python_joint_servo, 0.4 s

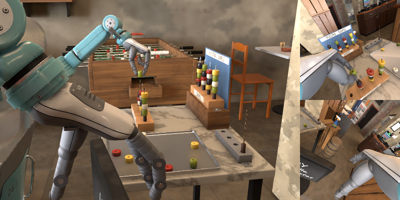R joints 162 79 -89 116 100 -104 39, 431 -369 231, 0 0 -100, 100 0 0, 96, tips 15 -12 123, 21 106 124, 4 106 125. L joints 113 80 -55 86 102 -90 16, 526 458 187, -1 -37 -93, -100 2 0, 6, tips 15 -30 124, 16 -57 126, 6 -45 62. Torso joints 119. Base. Camera 457 -692 447, 9 95 -31, 100 -9 -1
right.servo_j([2.829, 1.376, -1.557, 2.030, 1.753, -1.807, 0.676])
right.gripper.move(0.096)
right.move_thumb(0.015, -0.012, 0.123)
right.move_index(0.021, 0.106, 0.124)
right.move_middle(0.004, 0.106, 0.125)
left.servo_j([1.978, 1.403, -0.954, 1.494, 1.786, -1.570, 0.280])
left.gripper.move(0.006)
left.move_thumb(0.015, -0.030, 0.124)
left.move_index(0.016, -0.057, 0.126)
left.move_middle(0.006, -0.045, 0.062)
torso.move(0.119)
base.move(0.000, 0.000, 0.000)

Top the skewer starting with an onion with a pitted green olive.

left.servo_j([1.927, 1.443, -0.967, 1.538, 1.813, -1.504, 0.278])
left.gripper.move(0.000)
left.move_thumb(0.016, -0.043, 0.121)
left.move_index(0.018, -0.044, 0.121)
